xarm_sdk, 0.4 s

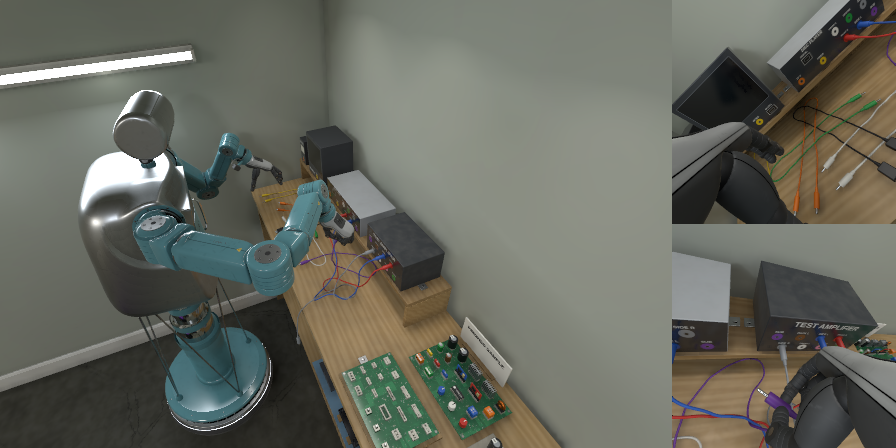R 527 -220 1003, -10 35 -93, 73 -61 -31, 0, tips 18 36 106, 19 56 108, 6 45 62. L 415 240 986, 0 0 -100, -100 0 0, 96, tips 15 12 123, 21 -106 124, 4 -106 125. Base. Camera 219 -1002 1743, 29 73 -62, 92 -40 -4
right.set_servo_cartesian([527.5, -220.2, 1002.9, -161.5, -11.2, 46.3])
right.set_gripper_position(0)
right.move_thumb(18.2, 36.1, 105.5)
right.move_index(18.6, 55.6, 107.7)
right.move_middle(6.2, 45.2, 62.4)
left.set_servo_cartesian([415.1, 239.9, 986.1, -180.0, 0.0, -90.0])
left.set_gripper_position(850)
left.move_thumb(15.1, 12.0, 123.1)
left.move_index(21.2, -105.7, 124.2)
left.move_middle(4.1, -106.2, 125.3)
base.move(0.0, 0.0, 0.0)

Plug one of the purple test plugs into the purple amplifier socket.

right.set_servo_cartesian([547.5, -236.6, 989.0, -156.7, -11.0, 11.3])
right.set_gripper_position(2)
right.move_thumb(20.9, 55.8, 93.5)
right.move_index(23.1, 36.6, 94.5)
right.move_middle(6.3, 44.8, 61.7)
left.set_servo_cartesian([415.4, 239.8, 986.2, -180.0, 0.0, -90.0])
